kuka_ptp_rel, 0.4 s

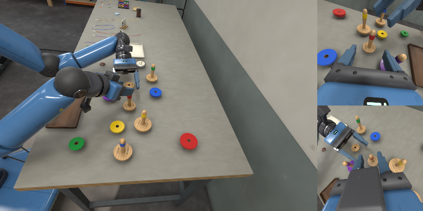R joints -36 36 87 20 -75 -21, 598 247 140, 40 69 -61, 87 -50 0, 42. L joints 34 31 78 67 -111 101, 589 328 74, 31 -83 -47, -94 -35 0, 78. Torso joints 554. Camera 705 -186 558, 4 67 -74, 99 9 14

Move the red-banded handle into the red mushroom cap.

R: PTP_REL {A1 -0.86, A2 0.45, A3 -6.28, A4 -0.04, A5 5.74, A6 -1.32}
L: PTP_REL {A1 -4.31, A2 -2.28, A3 -0.78, A4 -1.65, A5 5.01, A6 -1.17}
